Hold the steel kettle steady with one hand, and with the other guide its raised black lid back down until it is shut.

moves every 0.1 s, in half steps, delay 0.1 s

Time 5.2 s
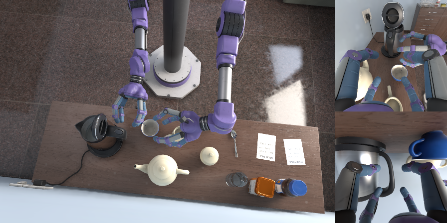C573 R456776322479528406565432466088t500446679i554500679m500554679r447500679 L496759307411545497466437570100t500560679i560500679m500440679r440500679

hold
R493502469500506500500t500507500i492500500m500492500r507500500
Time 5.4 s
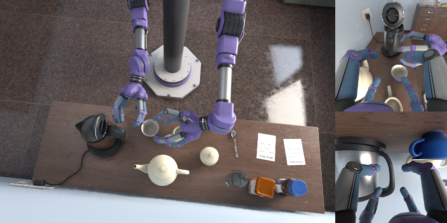C573 R456776322479528406565432466088t500446679i554500679m500554679r447500679 L496759307411545497466437570100t500560679i560500679m500440679r440500679

R486502442500514500500t500512500i487500500m500487500r512500500
R486504439500514500500t500512500i487500500m500487500r512500500
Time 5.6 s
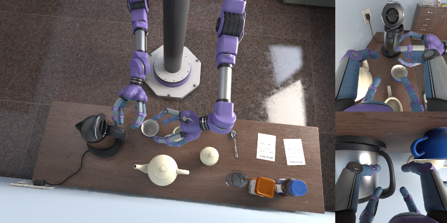C573 R455777318476527407564432464081t500450679i550500679m500550679r449500679 L496759307411545497466437570100t500560679i560500679m500440679r440500679

R492506455500510500500t500512500i487500500m500487500r513500500
R494506467500506500500t500512500i487500500m500487500r513500500
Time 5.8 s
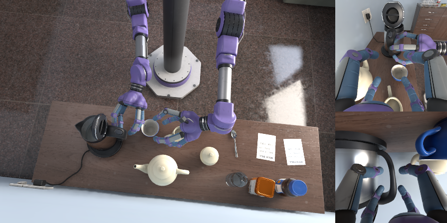C573 R453777312472527408562432461064t500458679i542500679m500542679r457500679 L496759307411545497466437570100t500560679i560500679m500440679r440500679

R495504471t500512500i487500500m500487500r513500500
R496502480t500512500i486500499m500499499r513500499
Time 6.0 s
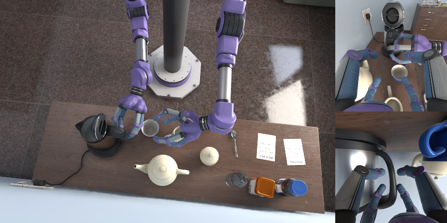C573 R453778308470527408562432460050t500466679i534500680m501535680r465500679 L496759307411545497466437570100t500560679i560500679m500440679r440500679

R497502487t500512500i486500499r513500499
Rt500512500i487500499r513500499
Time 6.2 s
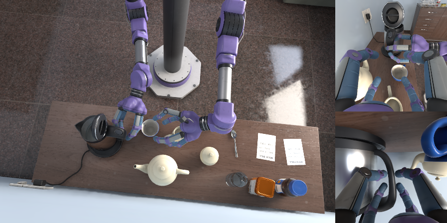C573 R453778306470527408562432460040t500473679i527500679m502533679r472500679 L496759307411545497466437570100t500560679i560500679m500440679r440500679

Rt500501499i499500499m498497499r504500499
R499498498t500503496i492498494m499486495r504500496
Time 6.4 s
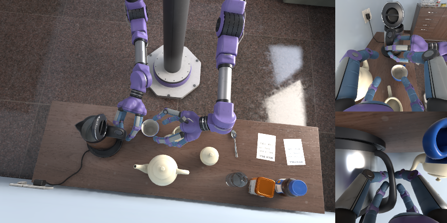C573 R452778306470527409562432460039t500478680i524502681m501536679r480500679 L496759307411545497466437570100t500560679i560500679m500440679r440500679

Rt500508493i484497489m499478491r509500492
Rt500513493i479499488m499477490r514500491
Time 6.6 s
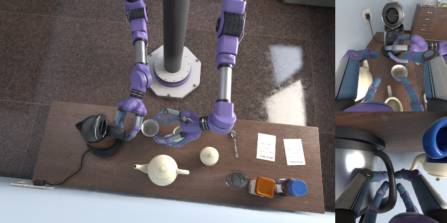C573 R452778306470527409562432460036t500476678i524501679m502532678r481500677 L496759307411545497466437570100t500560679i560500679m500440679r440500679

Rm497482492
R501498502t500512494m495486494r511501494
